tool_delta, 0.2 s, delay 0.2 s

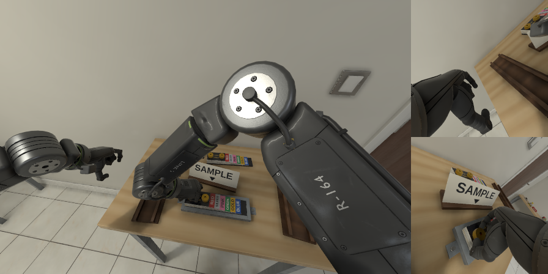R -51 467 238, 1 100 0, 92 0 39, 12, tips 14 22 91, 15 56 92, 6 37 54, -9 36 48, -18 35 43. L -304 374 284, 0 100 1, -15 1 -99, 33, tips 13 -8 91, 13 -70 93, 6 -37 62, -9 -34 56, -18 -32 49. Base. Camera 507, 0 64 77, 100 0 0

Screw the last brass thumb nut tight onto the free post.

R501500500500500423505t500496500i500502499m500500499r500500499l500500500 L500500500500500500501t500500500i500500500m500500500r500500500l501500499 B500500500
